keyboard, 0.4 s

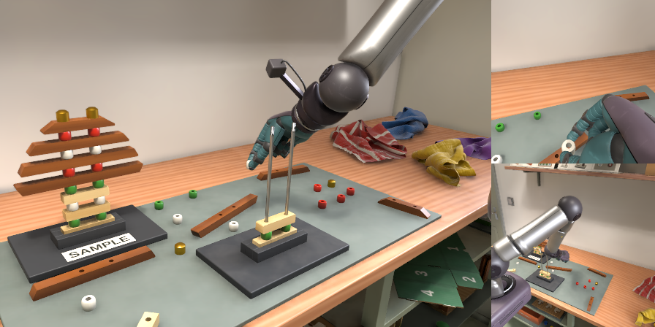R 26 261 754, -55 84 -3, -6 0 100, 4, tips 15 34 124, 15 61 125, 6 44 64, -10 41 57, -22 41 52. Base. Camera 394, 1 33 94, 100 -4 0

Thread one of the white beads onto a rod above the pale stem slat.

> d5 r73 s1 e16 x4 middle 0 1 -1 ring -1 2 -2
